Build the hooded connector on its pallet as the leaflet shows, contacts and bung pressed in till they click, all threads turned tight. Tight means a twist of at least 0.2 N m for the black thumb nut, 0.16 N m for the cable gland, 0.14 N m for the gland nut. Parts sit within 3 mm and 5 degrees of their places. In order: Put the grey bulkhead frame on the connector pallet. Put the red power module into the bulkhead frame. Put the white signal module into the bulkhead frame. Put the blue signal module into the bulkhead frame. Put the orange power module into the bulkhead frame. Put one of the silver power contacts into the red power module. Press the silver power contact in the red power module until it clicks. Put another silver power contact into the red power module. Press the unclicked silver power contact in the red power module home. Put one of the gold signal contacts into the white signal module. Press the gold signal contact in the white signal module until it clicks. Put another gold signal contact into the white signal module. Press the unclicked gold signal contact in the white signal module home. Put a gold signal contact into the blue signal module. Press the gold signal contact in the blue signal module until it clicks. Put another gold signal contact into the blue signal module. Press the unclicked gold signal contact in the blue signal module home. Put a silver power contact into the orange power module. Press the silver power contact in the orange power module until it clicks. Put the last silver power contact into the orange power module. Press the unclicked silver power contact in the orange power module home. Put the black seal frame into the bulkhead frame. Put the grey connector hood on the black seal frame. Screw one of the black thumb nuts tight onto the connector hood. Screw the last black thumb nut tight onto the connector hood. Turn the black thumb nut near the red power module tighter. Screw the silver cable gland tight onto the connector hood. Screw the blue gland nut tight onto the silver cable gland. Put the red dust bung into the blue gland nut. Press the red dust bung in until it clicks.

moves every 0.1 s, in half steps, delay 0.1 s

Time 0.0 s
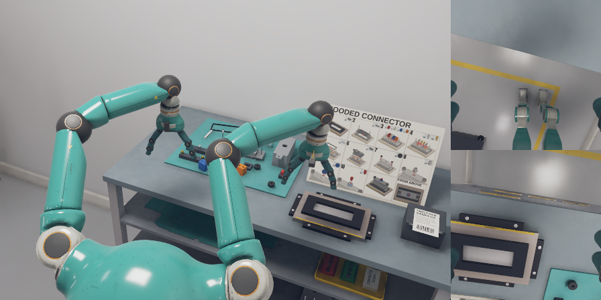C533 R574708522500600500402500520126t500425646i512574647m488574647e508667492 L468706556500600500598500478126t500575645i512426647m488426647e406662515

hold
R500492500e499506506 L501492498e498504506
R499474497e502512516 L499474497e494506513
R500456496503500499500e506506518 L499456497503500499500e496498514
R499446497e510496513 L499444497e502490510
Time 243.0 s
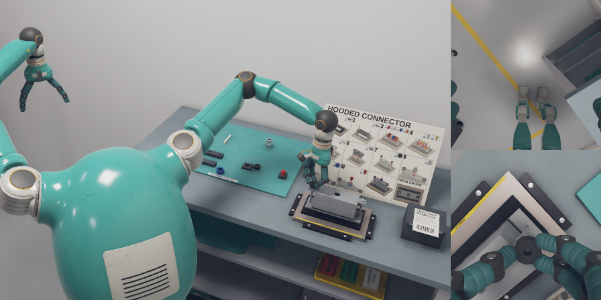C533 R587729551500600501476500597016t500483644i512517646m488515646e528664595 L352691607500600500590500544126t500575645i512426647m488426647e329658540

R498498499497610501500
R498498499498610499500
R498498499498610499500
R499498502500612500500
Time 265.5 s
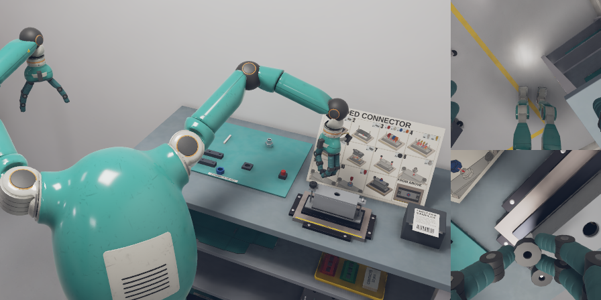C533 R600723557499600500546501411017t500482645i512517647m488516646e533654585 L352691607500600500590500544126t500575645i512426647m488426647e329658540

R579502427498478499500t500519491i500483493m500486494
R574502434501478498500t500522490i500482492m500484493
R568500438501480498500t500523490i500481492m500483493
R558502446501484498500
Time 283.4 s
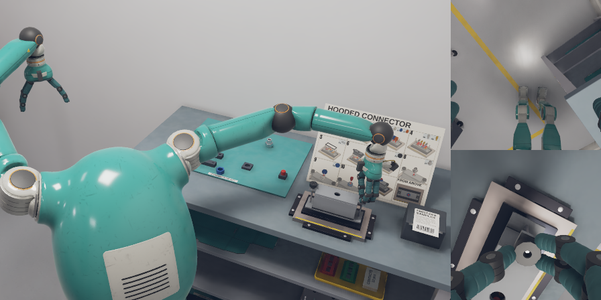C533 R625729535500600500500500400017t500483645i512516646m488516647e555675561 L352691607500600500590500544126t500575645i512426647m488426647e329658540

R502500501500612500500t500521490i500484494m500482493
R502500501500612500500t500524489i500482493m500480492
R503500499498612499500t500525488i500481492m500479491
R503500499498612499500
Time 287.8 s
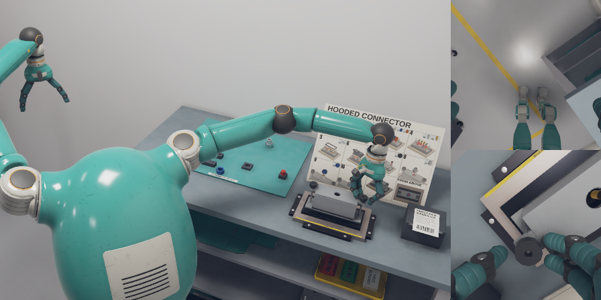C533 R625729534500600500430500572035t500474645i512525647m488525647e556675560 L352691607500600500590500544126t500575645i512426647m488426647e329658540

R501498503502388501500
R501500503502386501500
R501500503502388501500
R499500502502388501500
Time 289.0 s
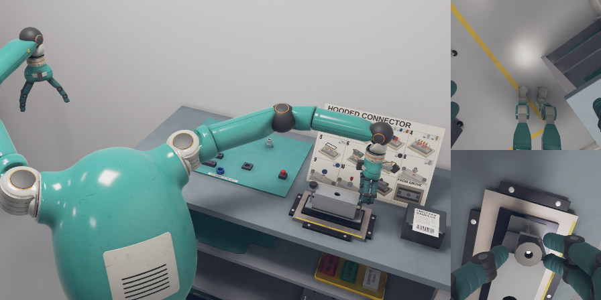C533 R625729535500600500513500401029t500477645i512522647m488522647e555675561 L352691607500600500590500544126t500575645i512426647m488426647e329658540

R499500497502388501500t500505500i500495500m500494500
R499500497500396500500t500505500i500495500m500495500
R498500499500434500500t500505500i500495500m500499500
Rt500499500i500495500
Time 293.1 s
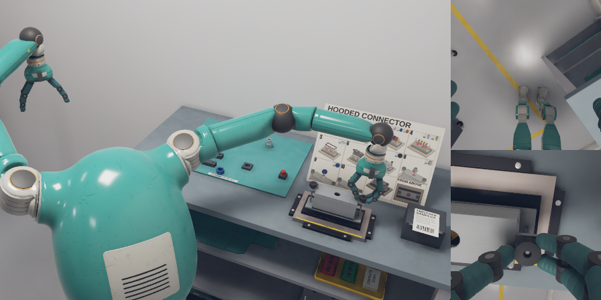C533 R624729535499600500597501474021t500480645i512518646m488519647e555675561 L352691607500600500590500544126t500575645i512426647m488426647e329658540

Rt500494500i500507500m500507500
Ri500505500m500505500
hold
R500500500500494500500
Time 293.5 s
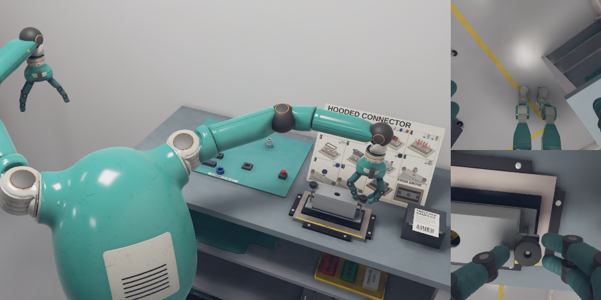C533 R624729535499600500597501474033t500475645i512524646m488524647e555675561 L352691607500600500590500544126t500575645i512426647m488426647e329658540

R501500498501456498500
R501500498501412498500
R501500498500392500500
R501500498502388501500
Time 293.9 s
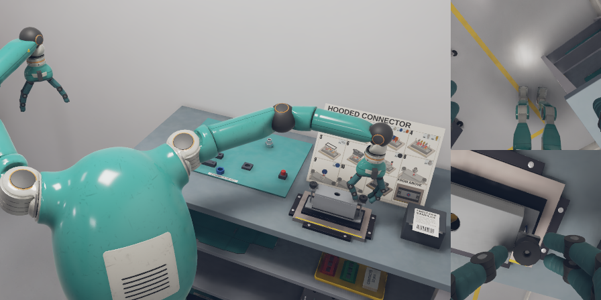C533 R624729535500600500600500507034t500474645i512525646m488525647e555675561 L352691607500600500590500544126t500575645i512426647m488426647e329658540

R502500496502388501500
R501500498500388500500
R503500499500386500500
R502500501500386500500
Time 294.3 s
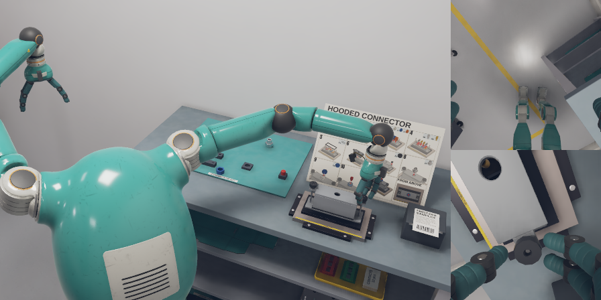C533 R625729534500600500563500578034t500474645i512525646m488525647e555675560 L352691607500600500590500544126t500575645i512426647m488426647e329658540

R503500499502388501500
R502498501502388501500
R502500501500388500500
R501500503500386500500
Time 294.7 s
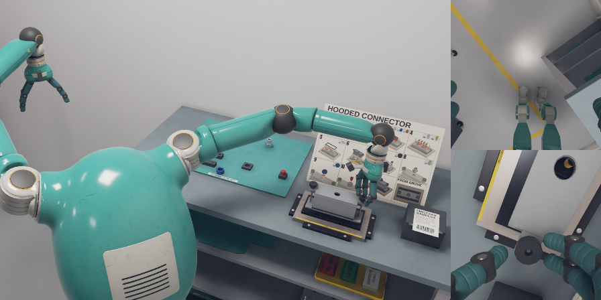C533 R625729534500600500485500599034t500474645i512525646m488525647e556675559 L352691607500600500590500544126t500575645i512426647m488426647e329658540

R501500503502386501500
R501500503502388501500
R501500503500388500500
R499500502500388500500
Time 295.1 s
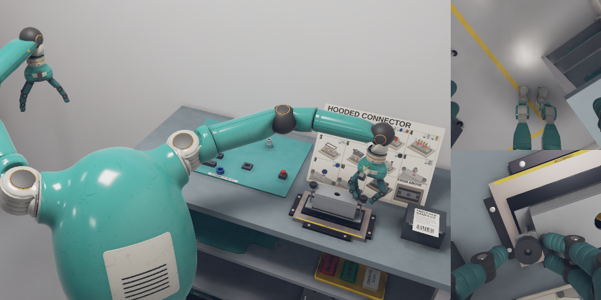C533 R625729535500600500417500555034t500474645i512525646m488525647e556675559 L352691607500600500590500544126t500575645i512426647m488426647e329658540

R499500502502388501500
R499500502502388501500
R497500501501388498500
R497500501501388498500
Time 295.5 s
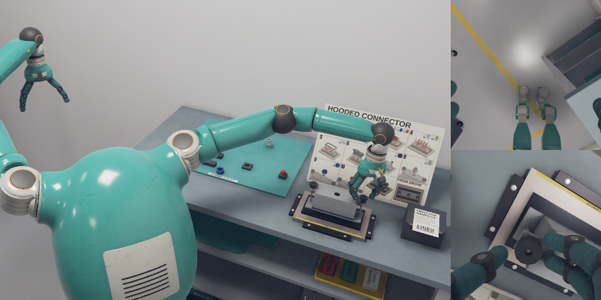C533 R625729535499600500403499475034t500474645i512525646m488525647e555675559 L352691607500600500590500544126t500575645i512426647m488426647e329658540

R497500501502388501500
R497500501502386501500
R498500499500386500500
R497498501500388500500t500504500i500496500m500495500
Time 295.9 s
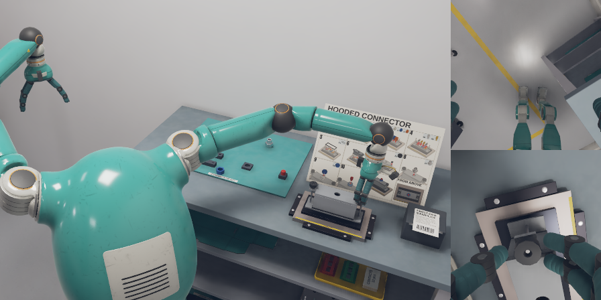C533 R625729535500600500453500412034t500474645i512525646m488525647e555675561 L352691607500600500590500544126t500575645i512426647m488426647e329658540

R498500499500390500500i500495500
R498500499502388501500t500504500m500495500
R499500497502386501500t500504500i500495500m500495500
R499500497502396501500t500504500i500495500m500495500
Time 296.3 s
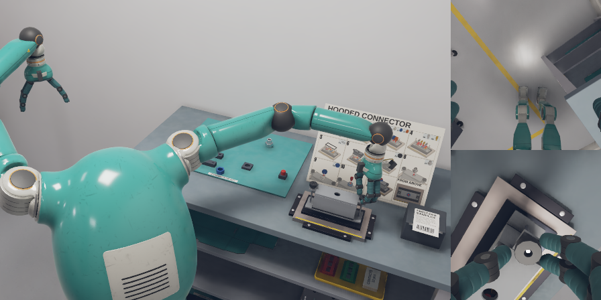C533 R624729535500600500534500406026t500478645i512521646m488521647e555674561 L352691607500600500590500544126t500575645i512426647m488426647e329658540

R498500499500434500500t500504500i500495500m500495500
R500500500500476500500t500504500i500500499m500499500
Rt500505498i500495498m500496498
Rt500514494i500487495m500488495
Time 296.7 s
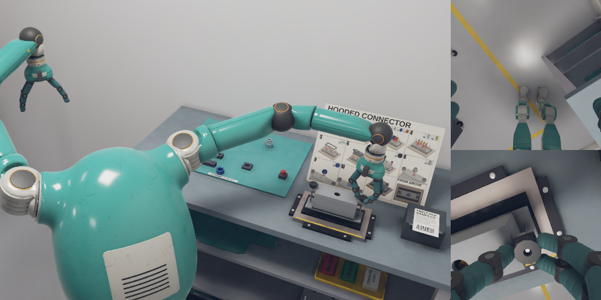C533 R624729535500600500575500434020t500481646i512519647m488517647e555674561 L352691607500600500590500544126t500575645i512426647m488426647e329658540

R500500500500506500500t500518492i500484494m500485494
R499500502500544500500
R501500503498586499500i500485495
R501500503498606499500
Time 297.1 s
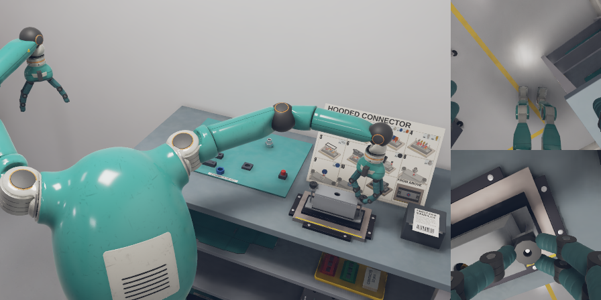C533 R624729535500600500559500419017t500483645i512517646m488516646e555674561 L352691607500600500590500544126t500575645i512426647m488426647e329658540

R501500503498608499500t500518492m500485494
R501500503500608500500t500520490i500482493m500483493
R501500503500608500500t500523489i500480492m500482492
R502500501500608500500m500481492
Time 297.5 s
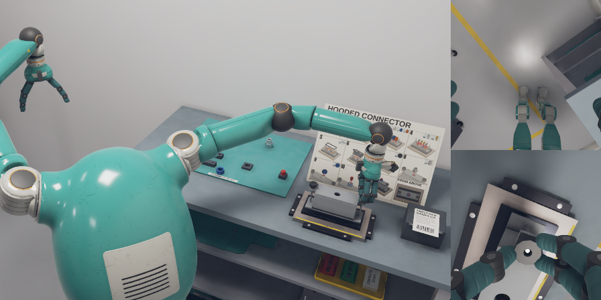C533 R624729535500600500493500400017t500483645i512517646m488515646e555674561 L352691607500600500590500544126t500575645i512426647m488426647e329658540

R502500501498610499500t500523489i500479492
R502500501498610499500
R502500501500608500500
R503500499500608500500t500521490i500481492m500484493
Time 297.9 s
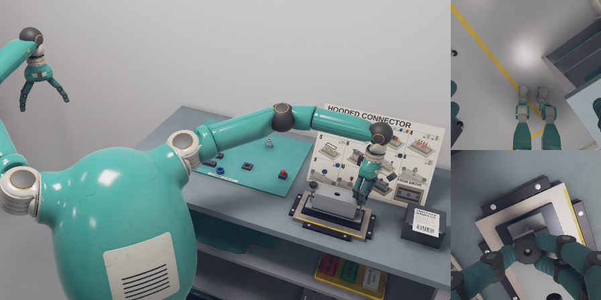C533 R625729535500600500417500444016t500483644i512517646m488515646e555675561 L352691607500600500590500544126t500575645i512426647m488426647e329658540

R503500499500608500500t500516493i500485494m500488495
R503500499498608499500t500519492i500483494m500486495
R503500499498610499500t500516493i500485494m500487495
R503500499498610499500
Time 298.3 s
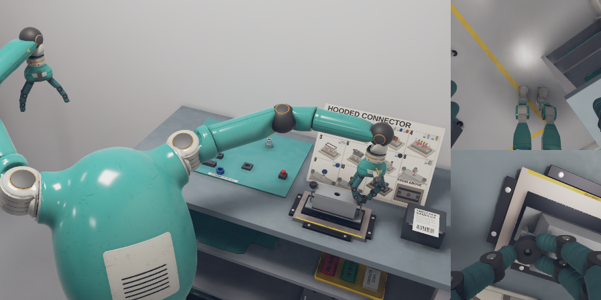C533 R625729535500600500401500510016t500483645i512517646m488515646e555675560 L352691607500600500590500544126t500575645i512426647m488426647e329658540

R501500498500608500500
R501500498500610500500t500519491i500483493m500485494
R501500498500606500500t500520491i500482493m500484494
R501500498498582499500
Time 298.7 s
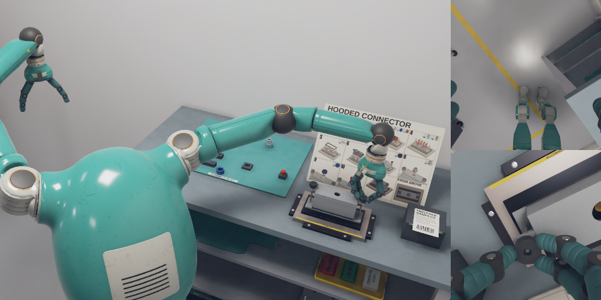C533 R625729535500600500447500585016t500483645i512517646m488515646e555675559 L352691607500600500590500544126t500575645i512426647m488426647e329658540

R500500500498558499500t500523489i500480492m500483493
R500500500500544500500t500524488i500479491m500482492
R500500500500542500500
R500500500500544500500
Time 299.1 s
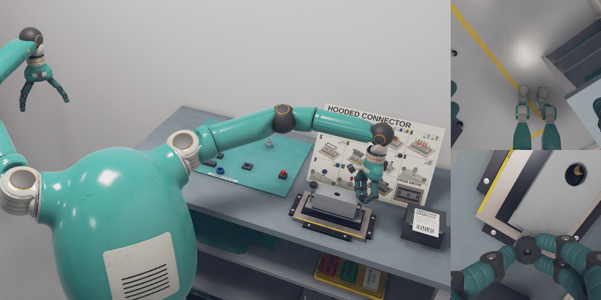C533 R625729534500600500483500599016t500483645i512517646m488515646e555675560 L352691607500600500590500544126t500575645i512426647m488426647e329658540

R500500500500544500500
R500500500500542500500
R500500500498540499500
R500500500498532499500
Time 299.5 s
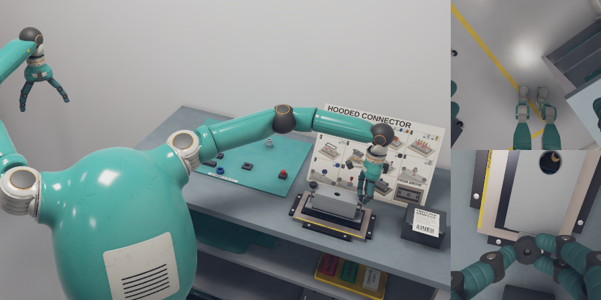C533 R625729534500600500515500599016t500483645i512517646m488515646e555675560 L352691607500600500590500544126t500575645i512426647m488426647e329658540

R500500500500522500500
R500500500500516500500
R500500500500514500500
R500500500500514500500
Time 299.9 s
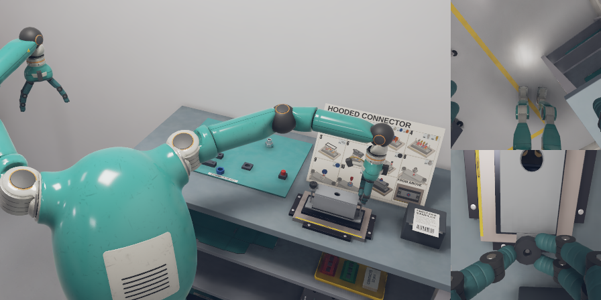C533 R625729534500600500533500594016t500483645i512517646m488514646e555675560 L352691607500600500590500544126t500575645i512426647m488426647e329658540

R500500500500516500500
R500500500500516500500
R500500500500516500500
R500500500500516500500
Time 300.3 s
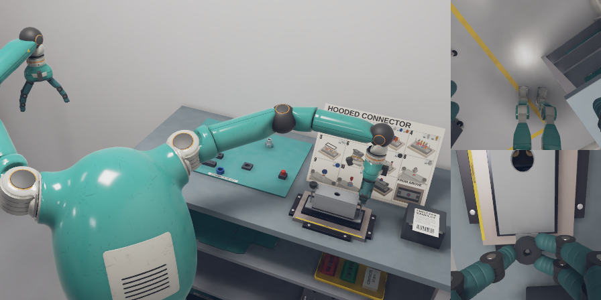C533 R625729534500600500543500591016t500483645i512517646m488514646e555675560 L352691607500600500590500544126t500575645i512426647m488426647e329658540

R500500500500516500500
R500500500500516500500
R500500500498516499500
R500500500498516499500
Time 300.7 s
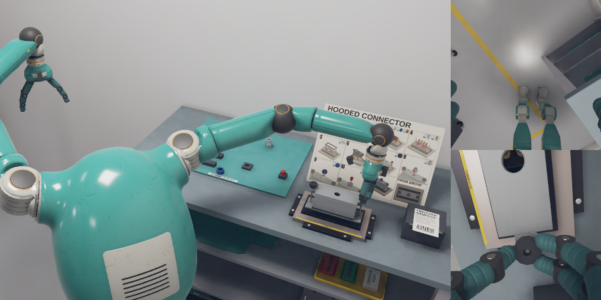C533 R625730534500600500551500586016t500483645i512517646m488514646e555675560 L352691607500600500590500544126t500575645i512426647m488426647e329658540

R500500500500516500500
R500500500500500500500
hold
hold
